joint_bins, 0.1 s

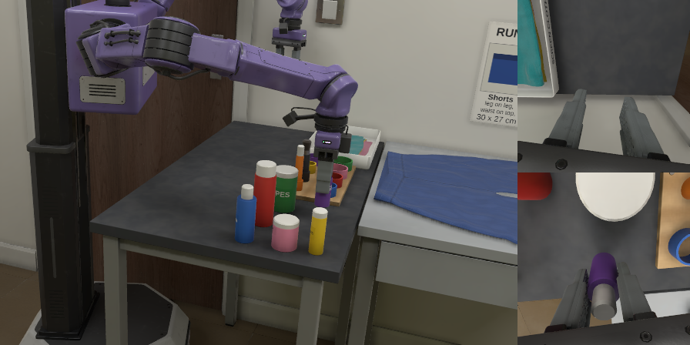R joints 112 56 54 81 -48 -90 58, 563 -396 81, 0 0 -100, 23 97 0, 32. L joints 154 17 13 97 -3 -73 99, 517 244 212, 0 0 -100, -88 47 0, 40. Torso joints 696. Base. Camera 367 -1539 517, 5 94 -34, 100 -2 7

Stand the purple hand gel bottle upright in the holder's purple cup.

126 122 131 128 129 127 132 78 128 128 128 128 128 128 128 109 128 128 128 128
